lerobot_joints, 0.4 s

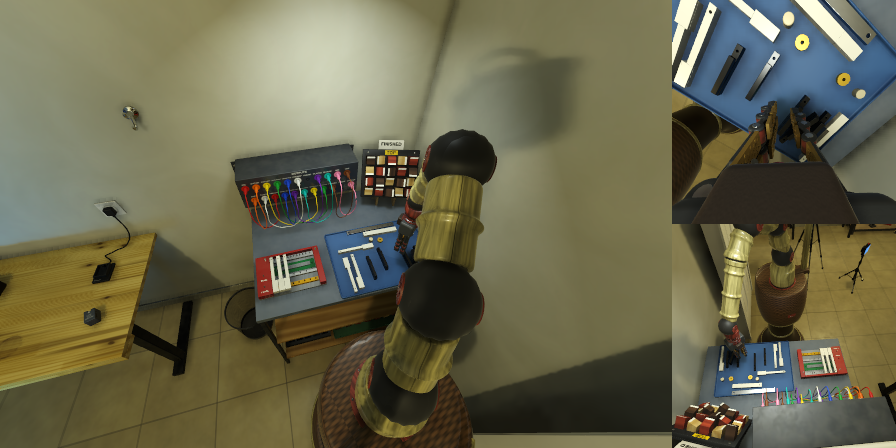R joints 50 21 35 91 2 33 -71, 392 -418 103, 1 1 -100, 34 -94 -1, 21. Torso joints 276. Base. Camera 41 143 964, 54 -35 -77, -55 -84 0
{"j1.pos": 49.7, "j2.pos": 21.0, "j3.pos": 35.0, "j4.pos": 90.8, "j5.pos": 1.9, "j6.pos": 33.2, "j7.pos": -71.2, "grip.pos": 16, "t1.pos": 275.6, "forward.pos": 0.0, "left.pos": 0.0, "turn_left.pos": 0.0}

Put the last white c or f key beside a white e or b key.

{"j1.pos": 58.9, "j2.pos": 28.3, "j3.pos": 32.4, "j4.pos": 82.5, "j5.pos": 0.2, "j6.pos": 36.4, "j7.pos": -45.8, "grip.pos": 16, "t1.pos": 275.6, "forward.pos": -0.1, "left.pos": 0.0, "turn_left.pos": 0.0}
